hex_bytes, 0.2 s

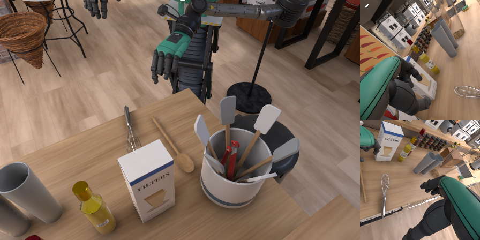R -210 328 740, 0 100 0, -24 0 -97, 96, tips 15 -12 123, 21 106 124, 4 106 125, -13 107 122, -28 104 102. L -53 462 564, -19 93 -32, 50 37 79, 23, tips 15 -20 124, 15 -73 125, 6 -44 74, -10 -40 66, -21 -39 59. Camera 749, 0 76 65, 100 0 0

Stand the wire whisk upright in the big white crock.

80080080080080080000080080080080080080080080080080080080080080080099D8B29927B3736985C1D800800800800800800800800800800800800800800800
